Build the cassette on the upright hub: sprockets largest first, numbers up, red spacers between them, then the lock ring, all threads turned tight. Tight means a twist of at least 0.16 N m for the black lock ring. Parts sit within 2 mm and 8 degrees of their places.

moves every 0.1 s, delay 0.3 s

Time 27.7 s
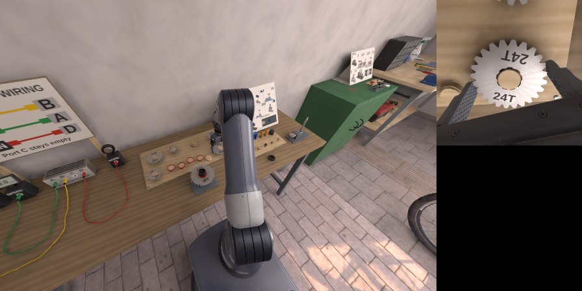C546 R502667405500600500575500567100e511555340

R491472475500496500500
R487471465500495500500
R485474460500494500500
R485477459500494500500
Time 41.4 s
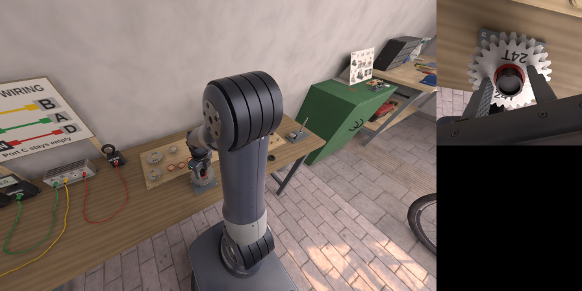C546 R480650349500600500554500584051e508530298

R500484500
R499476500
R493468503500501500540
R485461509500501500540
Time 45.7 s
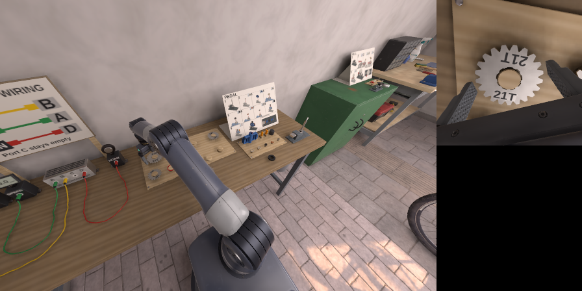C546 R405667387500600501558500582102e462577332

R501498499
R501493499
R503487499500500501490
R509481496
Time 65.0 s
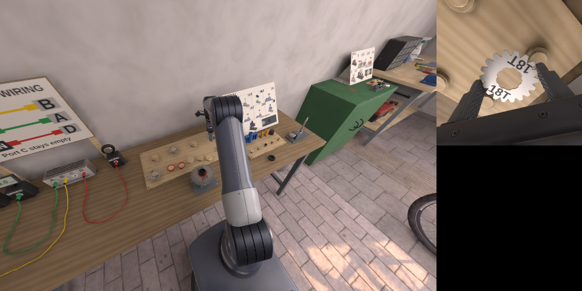C546 R488656420500600501507499600076e505561344

R494484446500503500500
R494485445499502500500
R494487444499502500500
R494488445499503500500
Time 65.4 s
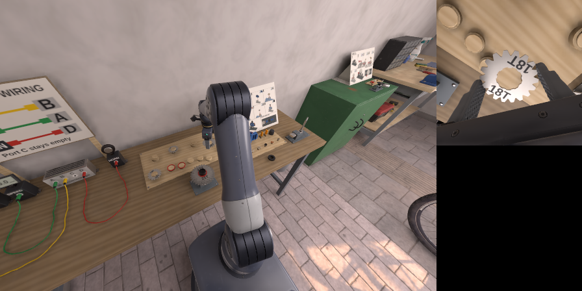C546 R485648396500600502512498599076e505544327

R494490444499503500500
R494492446499503500500
R495497451
R496502461500502500500
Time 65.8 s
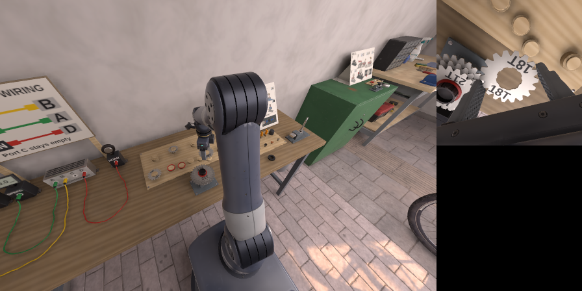C546 R483642372500600501515499599076e507533308

R497507475
R499508487
R500505495
R500502499
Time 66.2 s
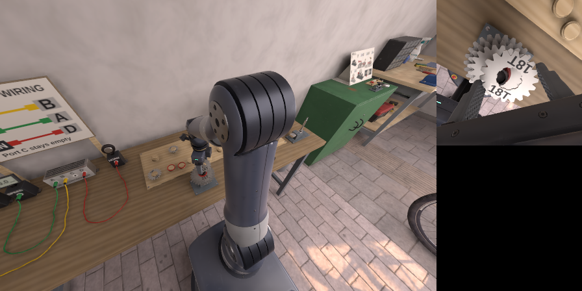C546 R480641352500600501519499598076e510529293

hold
hold
hold
hold
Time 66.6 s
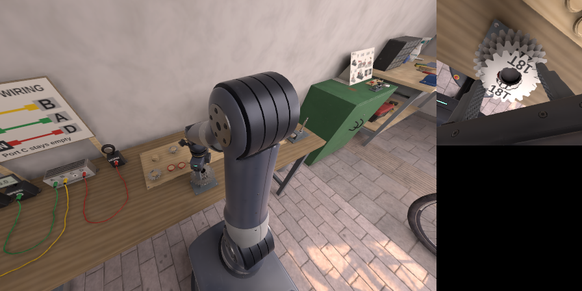C546 R480644348500600501519499598076e510528293

hold
R501500501
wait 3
R500502500502500500500
R499504499505500500500
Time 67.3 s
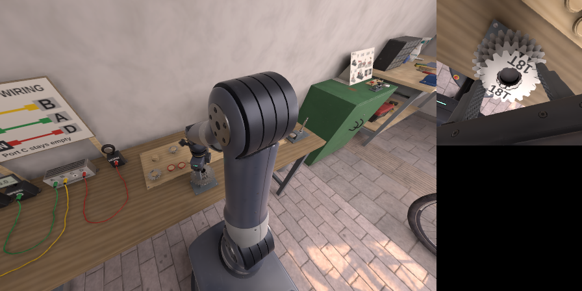C546 R480644348500600501520499598076e510528293

R500504499
R501502500
R501501501
R501501502
R502501502
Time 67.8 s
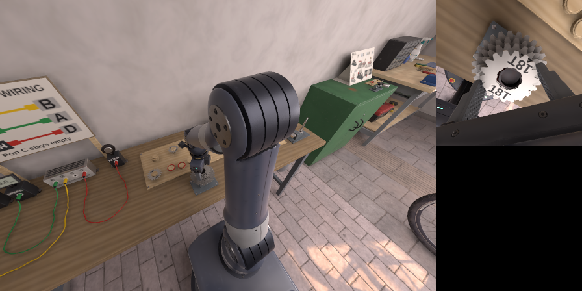C546 R480645348500600506519494598076e510528292

R503501501
R501502500499500500500
R500503500498500500500
R500505500497500500500
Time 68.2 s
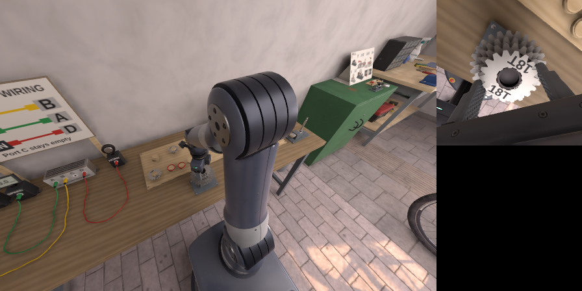C546 R480646349500600505520495598076e510528293

R500505500497500501500
R500505500
R500504500
R500502500500500500500
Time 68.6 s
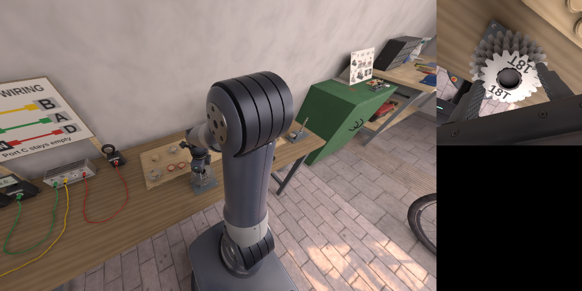C546 R480647349500600502520498598076e509529295

hold
hold
R500500500500500500510
R500500500500500500509
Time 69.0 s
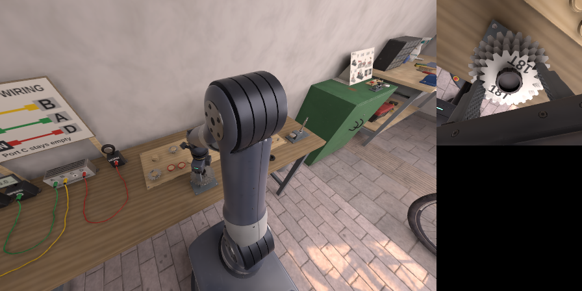C546 R480649349499600501520499598076e508529296

hold
hold
R501497500
R501492500
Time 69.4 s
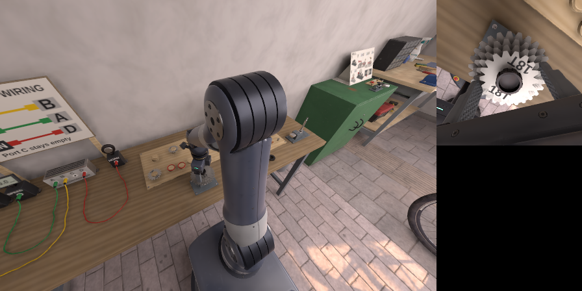C546 R480649349499600501520500598084e508529297

R497487502
R491483507
R480487516500501500468
R469498525
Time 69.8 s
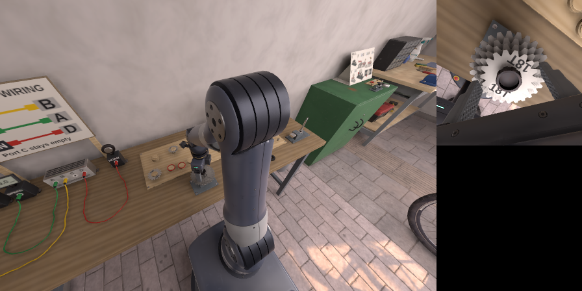C546 R480647349499600501520499598085e509529295

R463509530
R462516530
R464521528
R465526527501501500500
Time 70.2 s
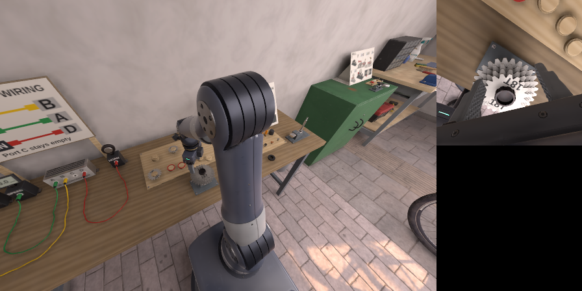C546 R469643357500600500521500598069e505531299

R469528524
R476528520
R484525514
R492519507
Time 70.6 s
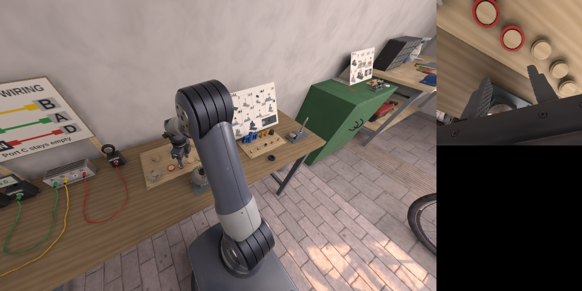C546 R453653369500600501521499598053e493540314

R498512502
hold
hold
hold
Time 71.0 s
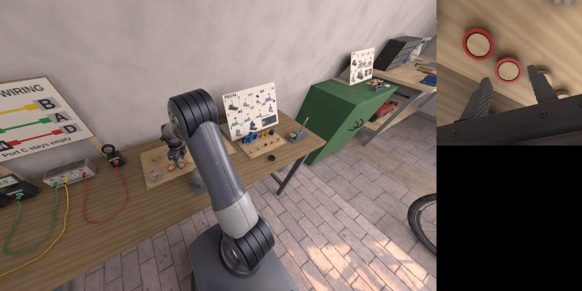C546 R447663374500600501521499598053e485548322

hold
hold
R501499499
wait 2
R501506499
R501512498
R501511498
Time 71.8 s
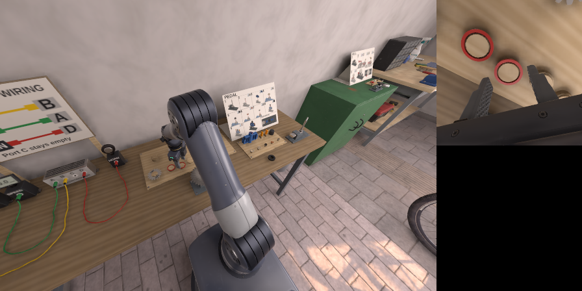C546 R447664374500600501521499598053e485549323

R501506499
R501503500
hold
hold
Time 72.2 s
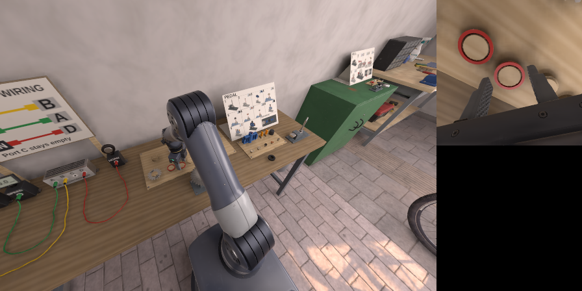C546 R447668374500600501521499598053e483550324

R501499499500500500485
hold
hold
R501499500
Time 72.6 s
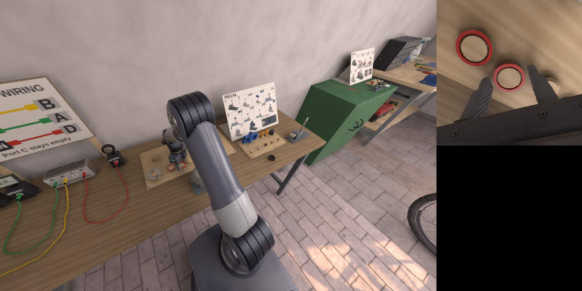C546 R447669374500600501521499598053e483551325

R501498500
R501494500500500501493
R502488499
R505480496500500500504
R510472492
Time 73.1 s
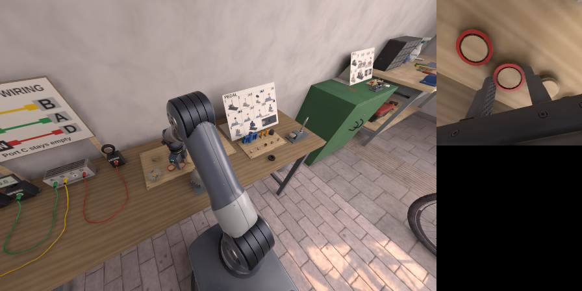C546 R447669374500600501521499598042e483551325

R520466484
R529464478
R534466474
R536470472
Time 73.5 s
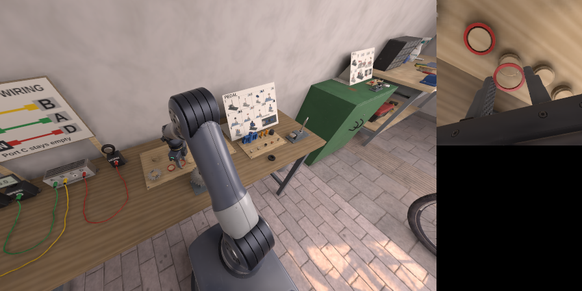C546 R449660372500600501522499598042e487546320

R539474470
R539479470
R536488472
R530497477
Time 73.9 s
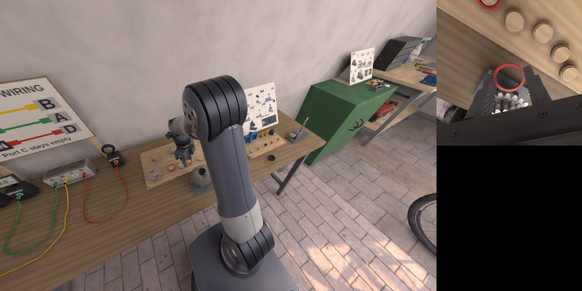C546 R463646362499600501521499598042e500534306

R519505486
R510509493
R503507498
hold
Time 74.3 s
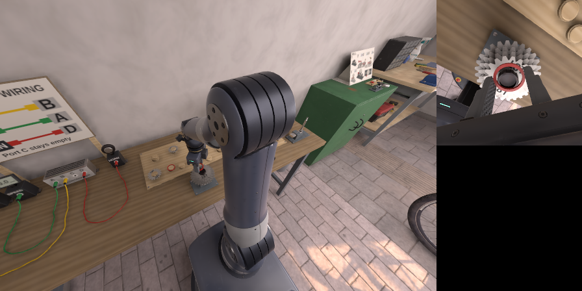C546 R478640350499600501521499598042e510528292

R500500500
hold
hold
hold
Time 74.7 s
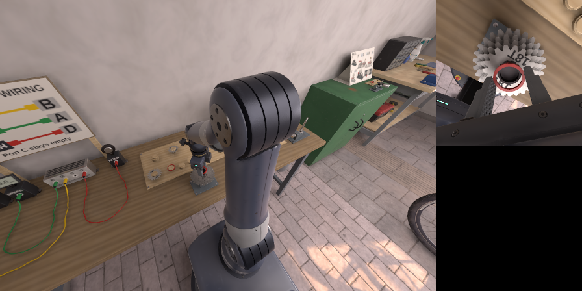C546 R480643348500600501521499598042e511528292

R500500500
R500500501
R500500501
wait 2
R500502499503500499500
R500505499505500499500
R501504499504500499500
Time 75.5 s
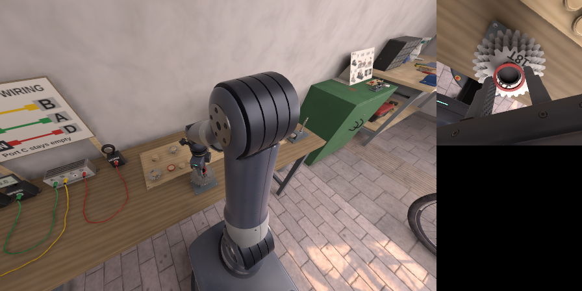C546 R480643349500600501521499598042e510528293

R501502500
R501501501
R501501502
R502501501
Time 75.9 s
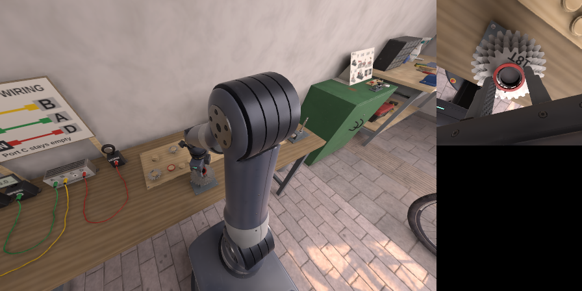C546 R480645348501600506521494597042e510528292

hold
R501501500499500501500
R500502500497500501500
R500504500497500500500
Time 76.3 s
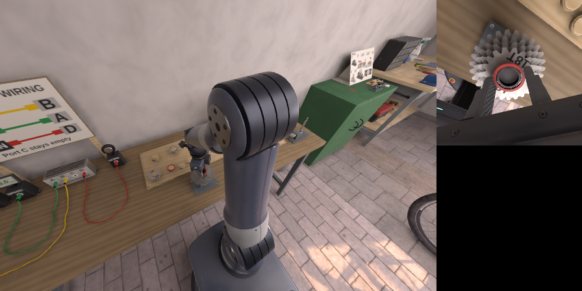C546 R480645349501600506521494597042e510528292

R500506499497500500500
R501505499498500501500
hold
hold
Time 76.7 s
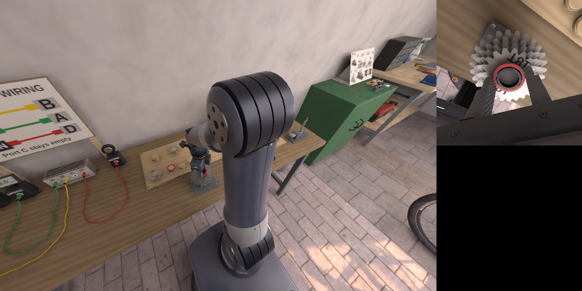C546 R480646349501600503521497598042e509529294

hold
R500501500500500500510
R500501500500500500509
hold
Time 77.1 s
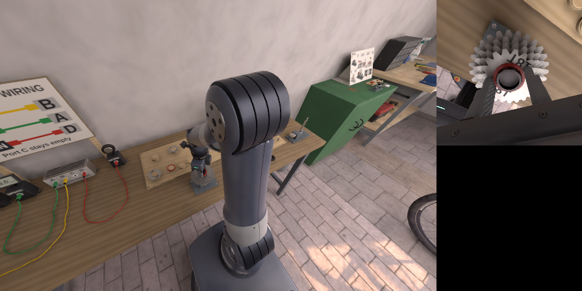C546 R480647349500600501521499598042e509529295

hold
R501498499
R501493499
R495487500
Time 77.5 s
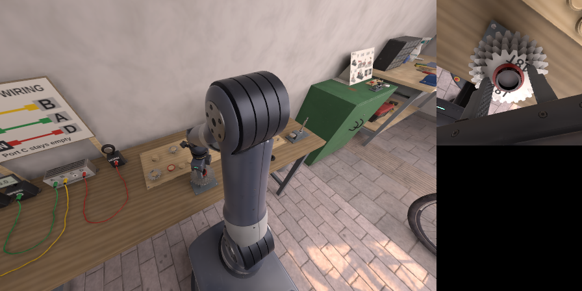C546 R480647349500600501521499598051e509529296

R486483502
R473486504500499500531
R461494506
R452501507
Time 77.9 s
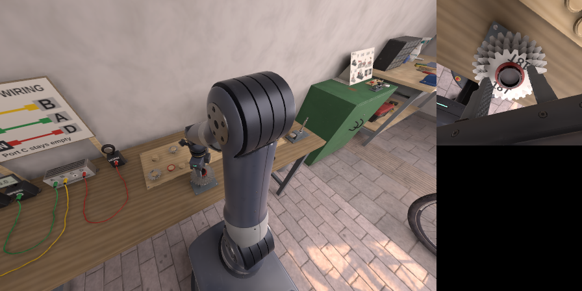C546 R478644349500600501522499598051e510529294

R449505508500499500500
R450509508
R452511507
R452513507
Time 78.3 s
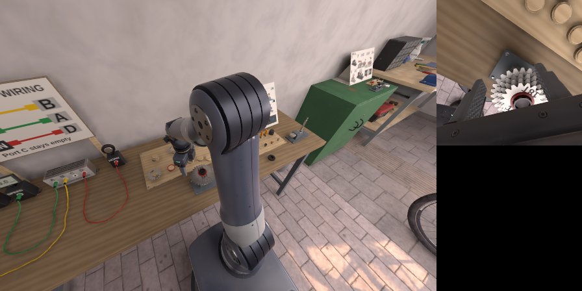C546 R460642351500600501521499598076e503531297

R452515508500499501500
R453518508
R454520507500499500500
R459522506
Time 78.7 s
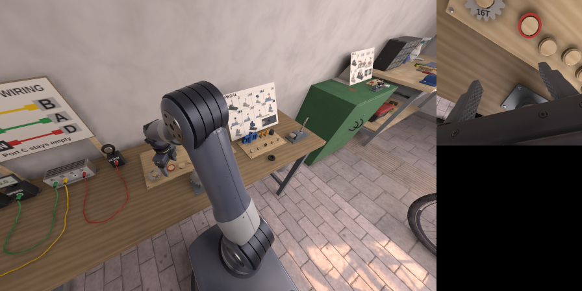C546 R439647354500600501520499598082e489537306

R466523505500499501500
R476521504
R487517503
R495510501
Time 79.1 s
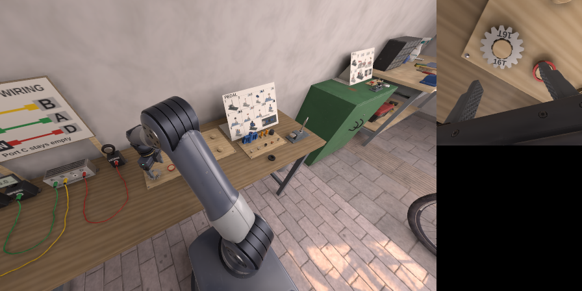C546 R419656357501600500518500598082e475548312

R499503500
hold
hold
hold
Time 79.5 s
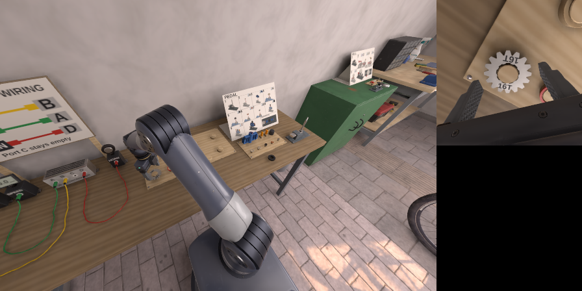C546 R414663358500600500518500598082e468555316

hold
R502499499
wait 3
R501505499500499500500
R501511498500498501500
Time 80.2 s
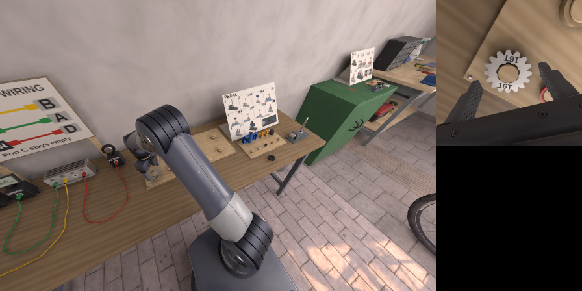C546 R414663358500600500518500598082e468555316

R501511498
R501506499
R502503499
hold
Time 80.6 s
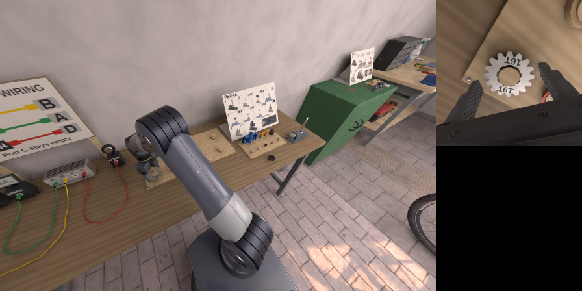C546 R414666358499600500516500599082e468556316

hold
R501499500501500500478
hold
R501499500500500500500
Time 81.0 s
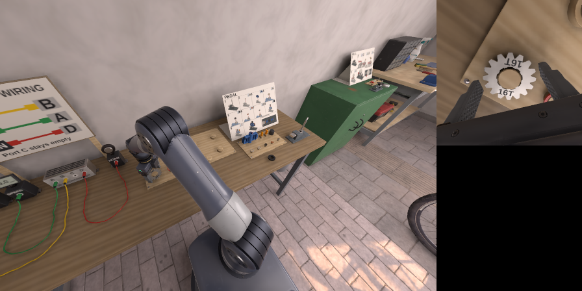C546 R414667357499600500516500599082e467556316

R501499500
hold
hold
R501498499
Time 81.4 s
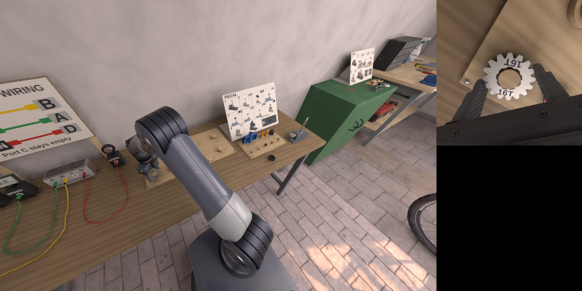C546 R414667358499600501516499599068e467556316

R501494499500500500490
R502488499
R508481499500498500500
R517475498500497500500
R530472496500496500500
R541471494500494500500
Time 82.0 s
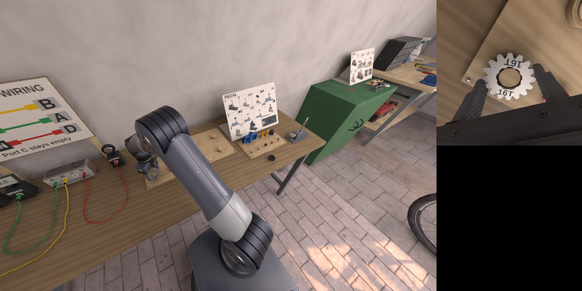C546 R414665357499600501516499599068e468555316

R547474493500494500500
R549477492500494500500
R550480492500494500500
R551482492499494499500
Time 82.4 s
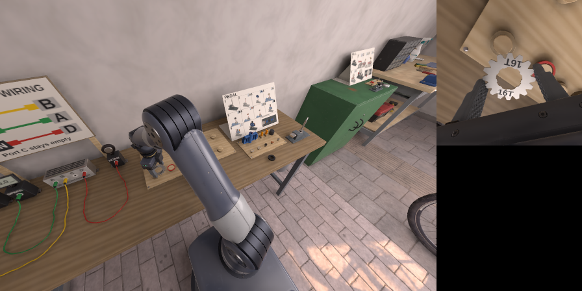C546 R425654356499600501509499600068e478545311

R551484493499494499500
R551486493500494499500
R552489492500494499500
R552492492500494500500
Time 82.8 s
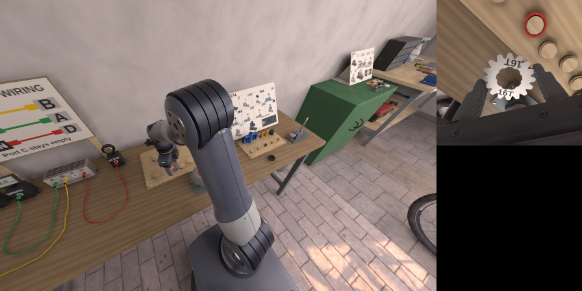C546 R447645353499600501500499600068e493535303

R546498493500494500500
R537504495500495499500
R524508497500497499500
R512509499500498500500
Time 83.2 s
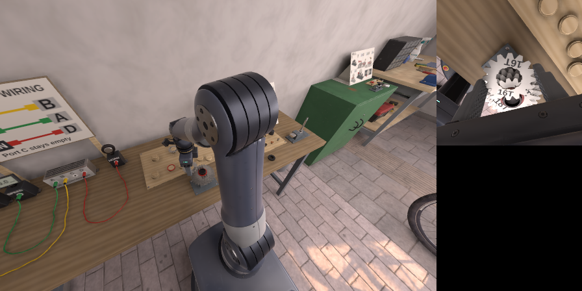C546 R469640350499600501491499600068e507529294

R504506499
R501502500
hold
hold
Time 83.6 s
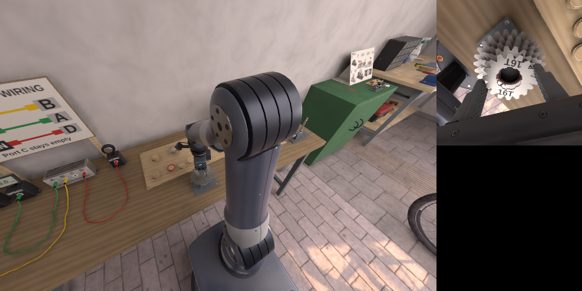C546 R480643348499600501486499599068e511528292

hold
hold
R499500500
hold
R500500500
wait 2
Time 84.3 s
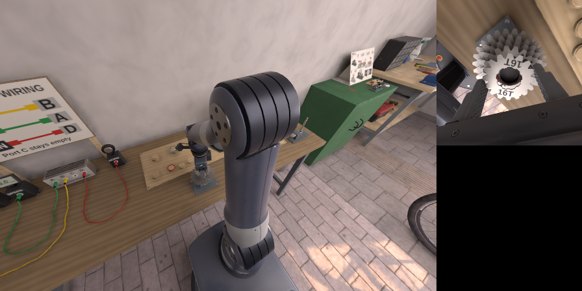C546 R480644348499600501485499599068e510528293

R500502500503500500500
R500504499506500501500
R501504499
R501503500
R501502501
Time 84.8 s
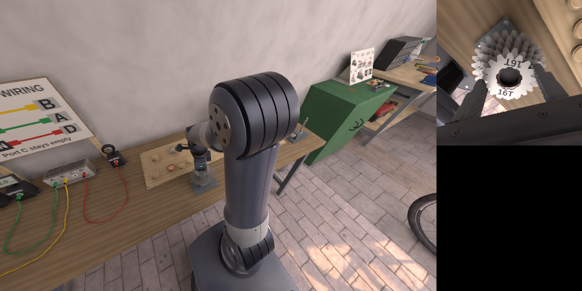C546 R480645348499600504485496599068e510528293

R500501502
R501501502
R502502501
R502502501499500500500
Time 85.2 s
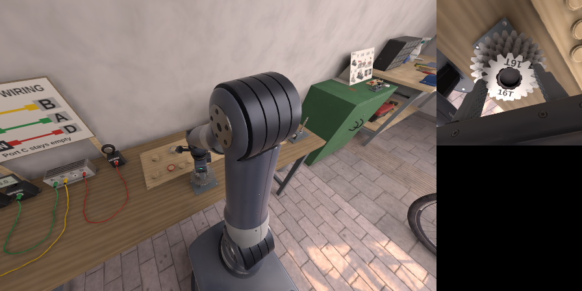C546 R480645349498600506485494599068e511528292

R501503500498500499500
R500503500497500499500
R500503499497500499500
hold
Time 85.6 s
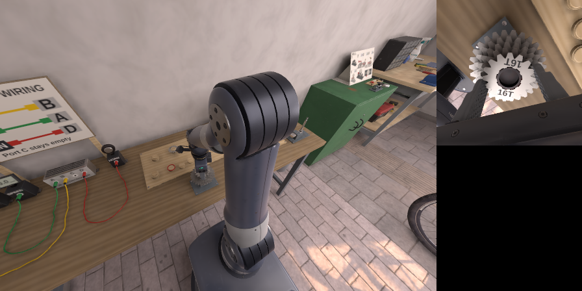C546 R480646349499600505485495599068e510528293

R500501500
hold
hold
R500500500
hold
